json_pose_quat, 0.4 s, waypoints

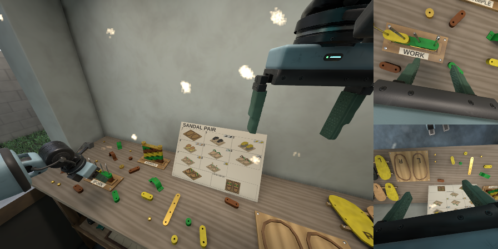R 412 -129 451, 0 0 -100, 0 100 0, 110. L 526 471 96, 38 -7 -92, -19 -98 0, 66. Base. Camera 194 15 549, 89 15 -43, 16 -99 0
{"right": {"position": [0.412, -0.129, 0.451], "rotation": [0.001, 0.001, -1.000, 0.000], "gripper": 0.110}, "left": {"position": [0.526, 0.471, 0.096], "rotation": [0.017, 0.976, -0.093, 0.198], "gripper": 0.066}, "base": [0.000, 0.000, 0.000]}

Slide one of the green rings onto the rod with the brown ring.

{"left": {"position": [0.493, 0.325, 0.098], "rotation": [0.019, 0.976, -0.093, 0.194]}}
